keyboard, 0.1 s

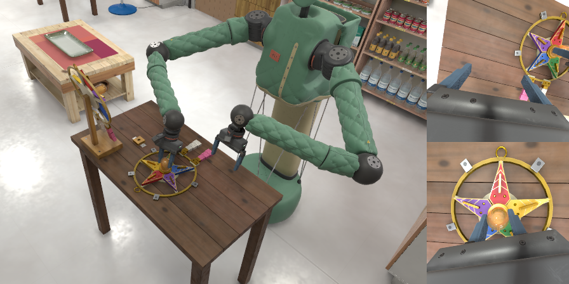R -125 1092 1071, -16 95 -27, -86 0 51, 43. L 127 981 999, -22 96 -18, -75 -4 66, 110. Base. Camera 1159, 5 66 75, 100 -8 0

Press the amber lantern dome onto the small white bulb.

R> f3 x5
